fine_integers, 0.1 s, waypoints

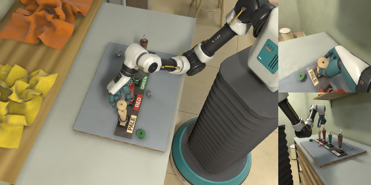R 556 -224 204, 6 39 -92, 99 -15 0, 22, tips 15 22 124, 15 71 125, 6 46 63, -10 42 56, -22 42 51. Base. Camera 754 261 1162, -26 -44 -86, -86 50 0
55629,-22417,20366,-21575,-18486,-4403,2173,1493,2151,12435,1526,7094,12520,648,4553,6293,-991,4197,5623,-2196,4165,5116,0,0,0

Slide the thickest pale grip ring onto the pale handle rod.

55644,-22487,18987,-21673,-18650,-4231,602,1590,2980,12270,1616,6248,12419,652,4472,6358,-999,4216,5601,-2163,4166,5112,-3,-47,5
